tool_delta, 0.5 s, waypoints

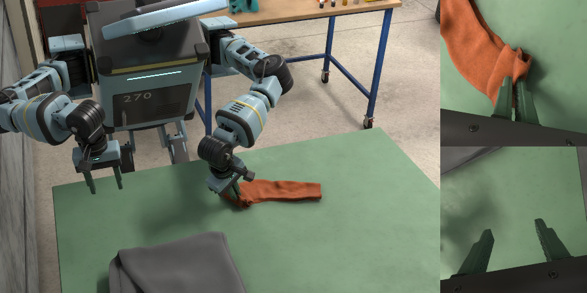R -292 917 1092, 11 99 1, -98 11 -15, 58. L 41 1057 1222, 27 93 25, -66 37 -65, 6. Base. Camera 1091, 0 59 81, 100 0 0

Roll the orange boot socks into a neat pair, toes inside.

R500500500 L501479495471502512499 B500500500
